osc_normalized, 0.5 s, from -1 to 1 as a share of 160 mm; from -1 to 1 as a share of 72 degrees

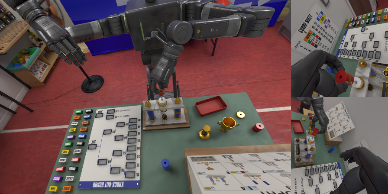R 399 -295 1370, 0 1 -100, 64 77 0, 96, tips 15 -12 123, 21 106 124, 4 106 125, -13 107 122, -28 104 102. L 447 6 1185, 0 0 -100, -71 71 0, 26, tips 15 -25 124, 24 -65 125, 6 -67 125, -10 -42 57, -22 -41 52. Base. Camera 828 28 1641, -59 -15 -80, -1 98 -18

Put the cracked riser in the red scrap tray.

[0.000, 0.001, 0.001, 0.000, 0.000, 0.000, -1.00, 0.000, 0.000, 0.000, 0.000, 0.000, 0.000, 0.000, 0.000, 0.000, 0.000, 0.000, 0.000, 0.000, 0.000, 0.000, -0.119, 0.428, 0.217, 0.002, 0.000, -0.029, 0.77, 0.000, 0.000, 0.000, 0.000, 0.000, 0.000, 0.000, 0.000, 0.000, 0.001, -0.009, -0.006, -0.004, -0.011, -0.010, 0.000, 0.000, 0.000]
